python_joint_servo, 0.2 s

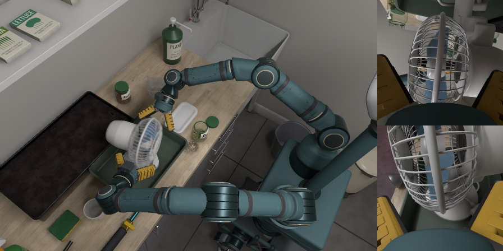R joints -17 62 6 59 44 61 75, 639 197 191, -15 87 -46, 98 20 7, 87. L joints 31 38 0 74 45 83 57, 599 354 189, 24 -87 -43, 97 25 3, 87. Torso joints 124. Camera 248 665 1145, 25 -48 -84, -83 -56 7
right.servo_j([-0.297, 1.082, 0.098, 1.034, 0.765, 1.072, 1.304])
right.gripper.move(0.087)
left.servo_j([0.548, 0.657, -0.003, 1.290, 0.782, 1.455, 1.001])
left.gripper.move(0.087)
torso.move(0.124)

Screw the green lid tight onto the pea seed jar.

right.servo_j([-0.280, 1.054, 0.096, 1.050, 0.760, 1.092, 1.302])
left.servo_j([0.566, 0.653, -0.008, 1.262, 0.776, 1.492, 1.010])
